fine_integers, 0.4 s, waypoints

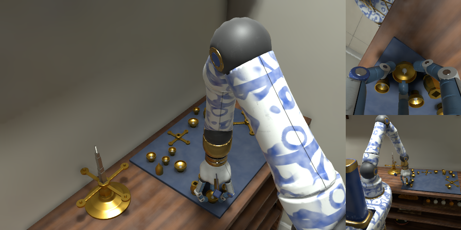R 373 -156 39, 0 -1 -100, 99 11 0, 36, tips 0 -24 146, 23 14 146, -23 14 146. Base. Camera 54 382 802, 53 -60 -60, -77 -64 -3
37318,-15598,3884,20894,23417,-95,3566,0,-2353,14648,2306,1417,14629,-2326,1351,14620,0,0,0

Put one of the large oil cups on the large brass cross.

37627,-15268,6359,20894,23414,-96,2066,0,-1185,14193,1018,526,14003,-993,576,14052,6,7,4
